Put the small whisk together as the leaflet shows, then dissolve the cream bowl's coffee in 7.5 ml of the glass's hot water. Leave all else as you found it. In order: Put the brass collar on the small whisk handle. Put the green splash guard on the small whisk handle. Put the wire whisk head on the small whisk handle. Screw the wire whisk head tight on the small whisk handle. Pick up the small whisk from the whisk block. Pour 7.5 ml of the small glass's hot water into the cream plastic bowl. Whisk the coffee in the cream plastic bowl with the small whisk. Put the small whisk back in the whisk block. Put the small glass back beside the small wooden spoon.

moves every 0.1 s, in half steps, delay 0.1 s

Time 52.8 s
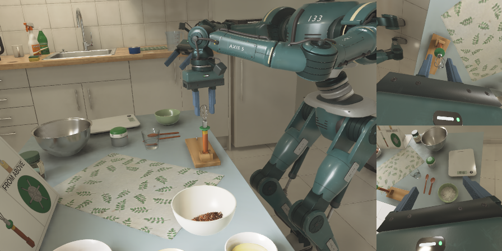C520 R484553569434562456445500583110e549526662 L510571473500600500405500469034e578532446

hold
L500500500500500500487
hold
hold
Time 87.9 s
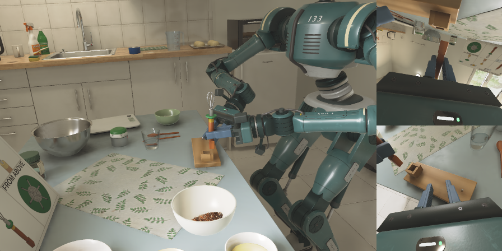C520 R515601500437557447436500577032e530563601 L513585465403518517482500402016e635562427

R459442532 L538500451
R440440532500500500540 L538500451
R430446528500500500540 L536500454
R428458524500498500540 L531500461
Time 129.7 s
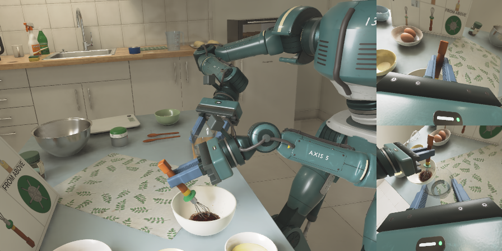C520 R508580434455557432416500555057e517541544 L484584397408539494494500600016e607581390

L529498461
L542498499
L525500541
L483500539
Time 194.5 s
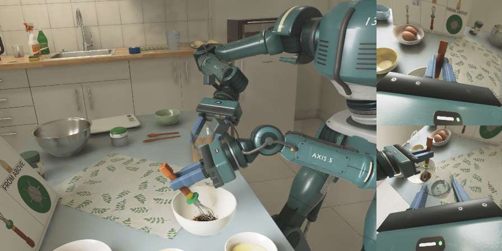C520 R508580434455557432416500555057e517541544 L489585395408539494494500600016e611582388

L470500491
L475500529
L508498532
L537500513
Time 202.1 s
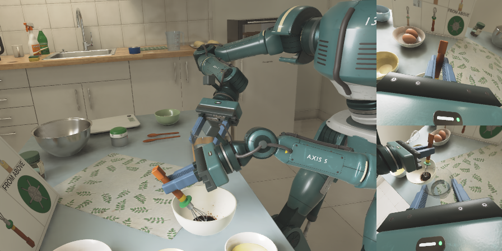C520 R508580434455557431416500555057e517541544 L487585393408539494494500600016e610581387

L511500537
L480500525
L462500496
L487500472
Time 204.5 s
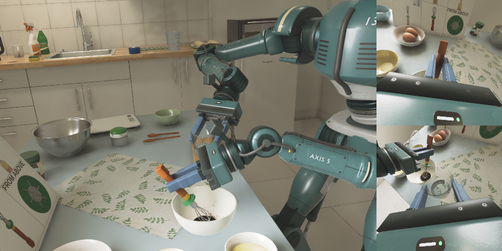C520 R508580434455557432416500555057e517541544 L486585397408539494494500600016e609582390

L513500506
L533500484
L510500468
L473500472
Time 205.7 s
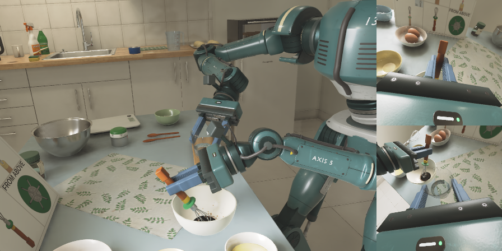C520 R508580434455557432416500555057e517541544 L485585394408539495494500600016e608580388

L514498529
L538500504
L520502475
L486500464
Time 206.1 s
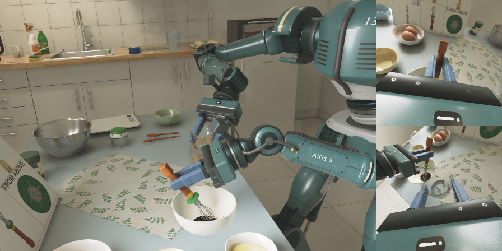C520 R508580434455557432416500555057e517541544 L489585395408539494494500600016e611582389

L468500493
L474498528
L508498532
L537500513
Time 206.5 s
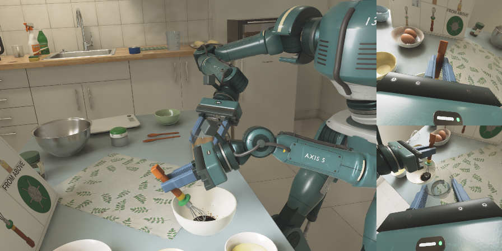C520 R508580434455557432416500555057e517541544 L485585397408539494494500600016e608581391

L525500481
L494500462
L471500485
L469500520
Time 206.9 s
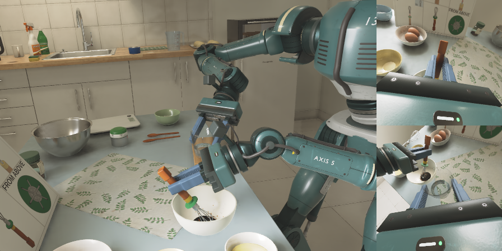C520 R508580433455557432416500555057e517541544 L486585393408539495494500600016e609581388

L502498533
L533498520
L527500485
L501500462
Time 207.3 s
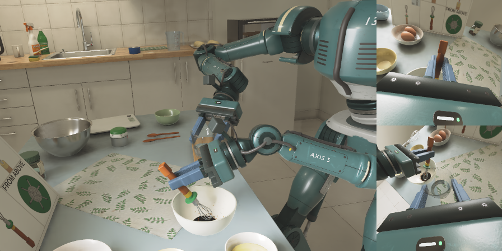C520 R508580434455557432416500555057e517541544 L489585396408539494493500600016e611583390

L475500483
L465500515
L494498530
L529498525e522516500
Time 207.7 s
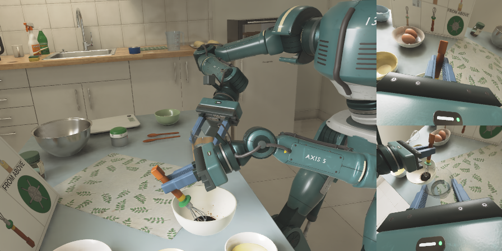C520 R508580434455557432416500555057e517541544 L485585397408539494494500600016e608581391

L530500491
L509500462
L479500478
L464500507
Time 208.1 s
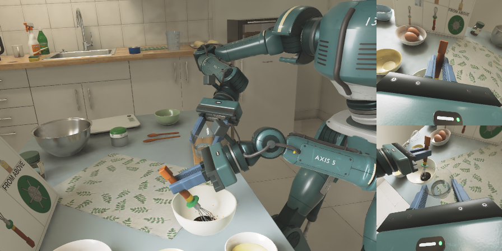C520 R508580433455557432416500555057e517541544 L487585393408539494494500600016e610581387

L489498531
L525498531
L531500497
L516502465
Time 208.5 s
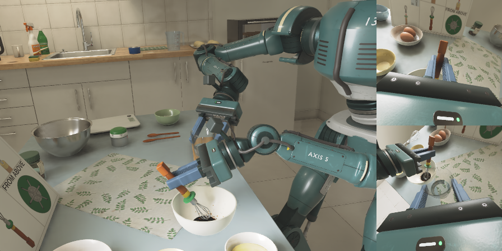C520 R508580434455557431416500555057e517541544 L488585397408539494493500600016e611583389

L484500474
L462500499
L482498526
L515498535
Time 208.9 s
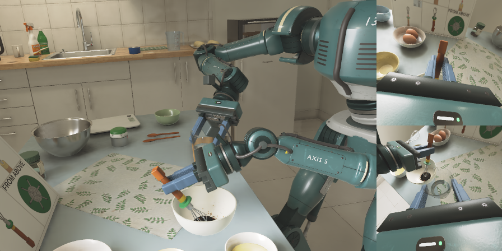C520 R508580434455557432416500555057e517541544 L484585396408539494494500600016e607581390

L519500511
L506500485
L498500482
hold
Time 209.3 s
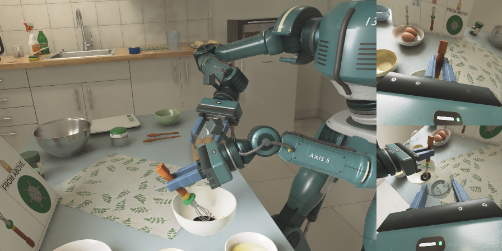C520 R508580434455557432416500555057e517541544 L486585396408539494494500600016e609582389

hold
hold
hold
hold
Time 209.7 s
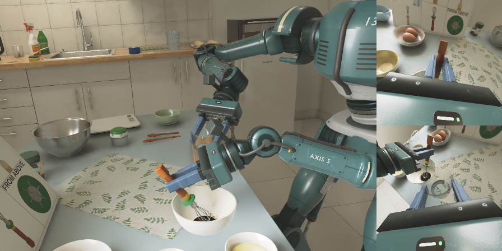C520 R508580434455557432416500555057e517541544 L486585396408539494494500600016e609582389

hold
hold
hold
hold
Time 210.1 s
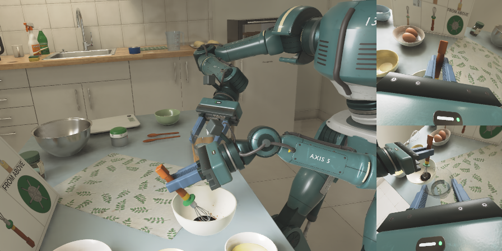C520 R508580434455557432416500555057e517541544 L486585396408539494494500600016e609582389

hold
hold
hold
hold
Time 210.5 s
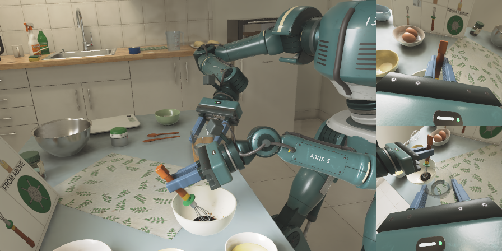C520 R508580434455557432416500555057e517541544 L486585396408539494494500600016e609582389

hold
L500470500
L501438498
L501426498
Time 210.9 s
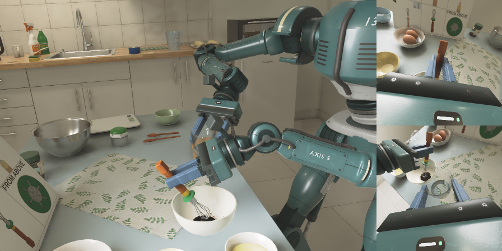C520 R508580434455557432416500555057e517541544 L487579396408539494494500600016e608580388

R502500497 L504430498
R506500480 L517438492
R510502463 L535448485
R511502455 L556462475
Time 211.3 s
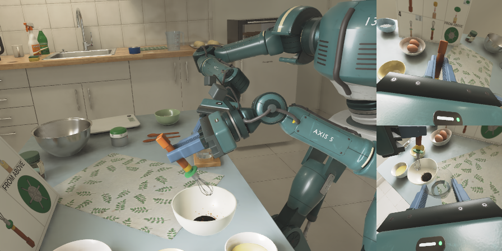C520 R509580429455557432416500555057e515543540 L491565394408539494494500600016e607577384

R511502455 L575474468
R510502456 L584480465e565508454
R507502454 L586482462
R503506453506500495500 L585482464
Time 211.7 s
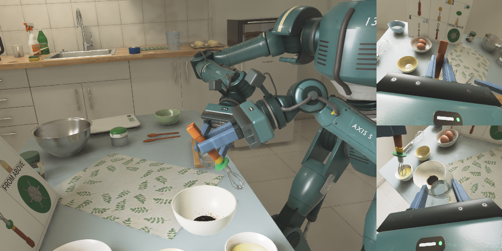C520 R511581419455557432416500555057e513546529 L509560386408539494494500600016e620579374

R502508451514500490500 L585482464
R499510448518500488500 L580482465
R494512448522500486500 L572484469
R492510451522500486500 L548490479
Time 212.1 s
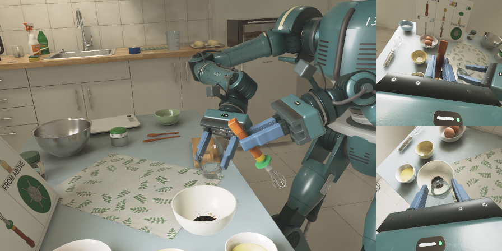C520 R510584408461570440416500555057e512543513 L526555379408539494494500600016e636578367

R493510454522500486500 L521496490
R494510462522500486500 L508500496
R497508472523500484500
R500506483522500486500 L500500500
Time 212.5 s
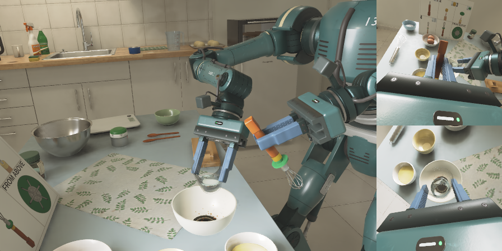C520 R509586399470583454416500555057e513539499 L529555378408539494494500600016e639577366

R500506493522500486500
R500506500520500485500
R502506501520500485500
R503506502522500486500
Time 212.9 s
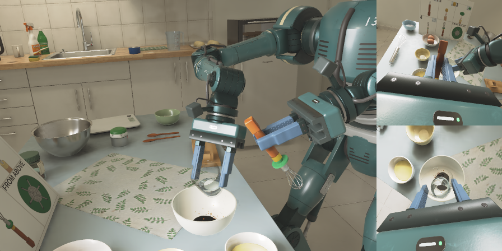C520 R509588398480593469416501555057e514537491 L529555378408539494494500600016e639577366

R503504502521500487500
R502502504513500492500
R501500503
hold
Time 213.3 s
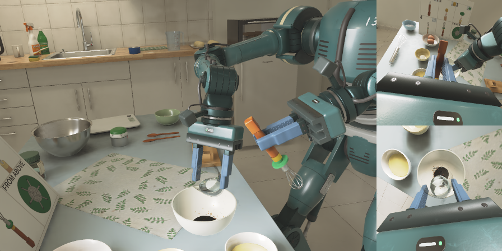C520 R509589399486597478416500555057e516536486 L529555378408539494494500600016e639577366

hold
hold
hold
hold
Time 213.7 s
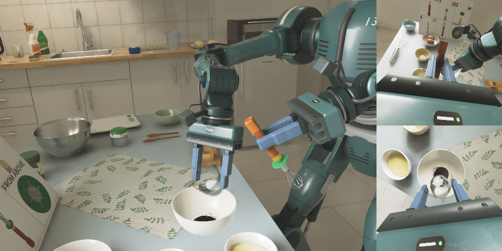C520 R509589399486597478416500555057e516536486 L529555378408539494494500600016e639577366

hold
hold
R500502500507500497500
R500504500513500492500
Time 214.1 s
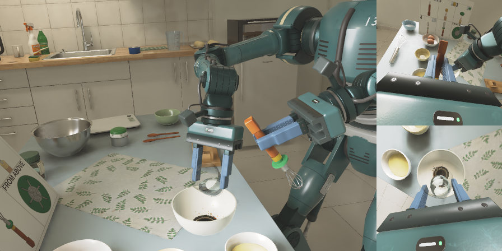C520 R509589399487597480416500555057e516536485 L529555378408539494494500600016e639577366

R502502501515500488500
R502502501514500490500
R502502501512500493500
R502502501511500495500
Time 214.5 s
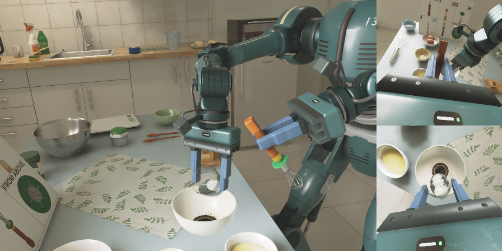C520 R510590399494599491416500555057e519535479 L529555378408539494494500600016e639577366

R501500498509500494500
R500500500509500494500
R500502500509500494500
R500502500509500494500
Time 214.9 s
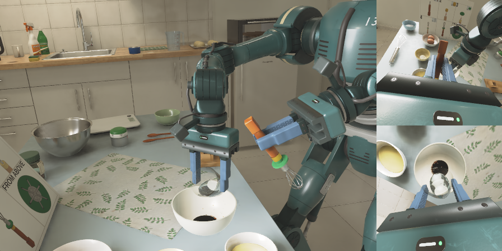C520 R510590399499600498416500555057e522534475 L529555378408539494494500600016e639577366

R500500500508500496500
R500496500508500496500
R500494500509500494500
R501494498509500494500
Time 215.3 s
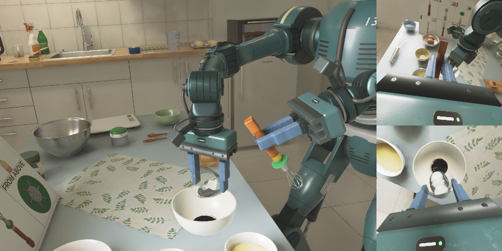C520 R510590399503600504416500555057e525533470 L529555378408539494494500600016e639577366

R500496500508500496500
R500496500505500496500
R500496500504500498500
hold
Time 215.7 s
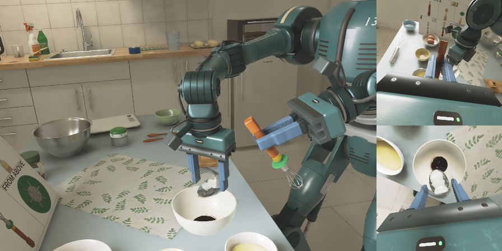C520 R510589399506599509416500555057e528532466 L529555378408539494494500600016e639577366

R500500500
hold
hold
hold
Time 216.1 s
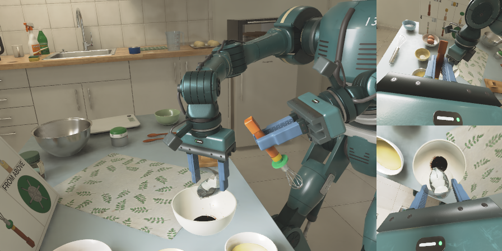C520 R510589399506599509416500555057e528532466 L529555378408539494494500600016e639577366

hold
hold
hold
hold
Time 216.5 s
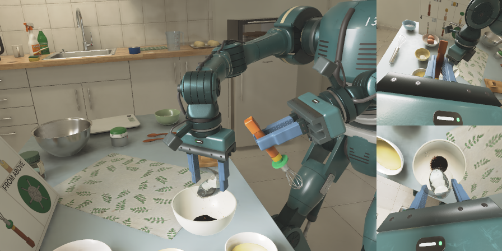C520 R510589399506599509416500555057e528532466 L529555378408539494494500600016e639577366

hold
hold
hold
hold
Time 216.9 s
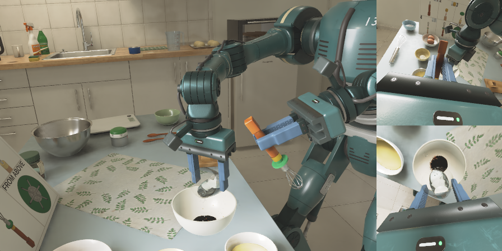C520 R510589399506599509416500555057e528532466 L529555378408539494494500600016e639577366

hold
hold
hold
hold
